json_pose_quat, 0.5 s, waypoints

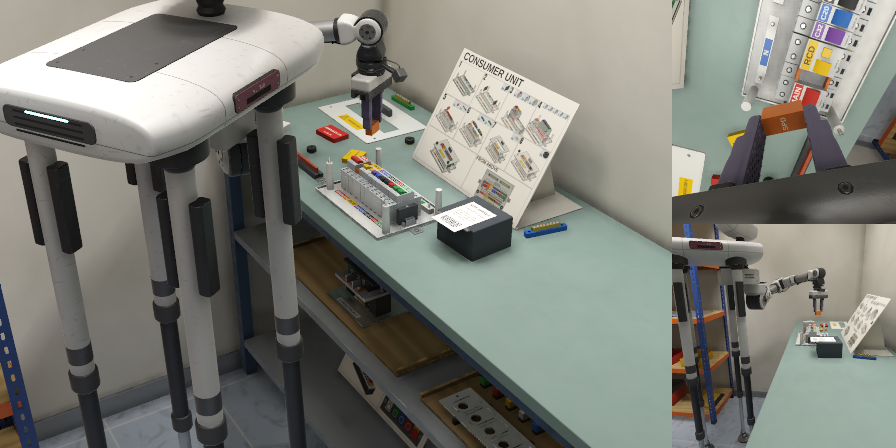R 616 -97 171, 1 0 -100, -100 3 -1, 35. Base. Camera -1208 -1036 1077, 75 43 -50, 48 -87 -3
{"arm": {"position": [0.616, -0.097, 0.171], "rotation": [0.002, -0.697, 0.717, -0.003], "gripper": 0.035}, "base": [0.000, 0.000, 0.000]}

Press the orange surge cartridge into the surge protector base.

{"arm": {"position": [0.576, -0.097, 0.137], "rotation": [0.001, -0.493, 0.870, 0.001], "gripper": 0.026}}
